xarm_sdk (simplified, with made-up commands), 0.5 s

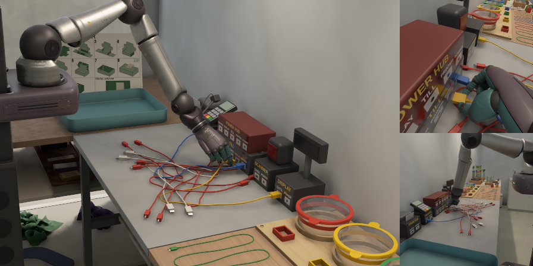R 625 -109 31, 50 2 -87, 3 -100 0, 6, tips 14 33 124, 15 62 125, 7 45 62, -10 43 56, -22 42 51. Base. Camera -226 -1654 799, 41 84 -36, 91 -42 4
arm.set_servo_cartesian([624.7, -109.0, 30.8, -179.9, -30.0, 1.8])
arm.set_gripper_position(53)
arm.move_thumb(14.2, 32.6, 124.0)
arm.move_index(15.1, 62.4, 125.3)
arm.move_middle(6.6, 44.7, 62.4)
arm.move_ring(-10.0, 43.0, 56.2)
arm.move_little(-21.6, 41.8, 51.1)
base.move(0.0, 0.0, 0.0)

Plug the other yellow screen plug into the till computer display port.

arm.set_servo_cartesian([617.9, -108.4, 31.3, -180.1, -29.9, -2.2])
arm.set_gripper_position(0)
arm.move_thumb(17.3, 49.7, 118.2)
arm.move_index(18.2, 44.9, 119.2)
arm.move_ring(-10.2, 42.4, 55.9)
arm.move_little(-21.9, 41.7, 51.5)
base.move(0.1, 0.0, 0.0)
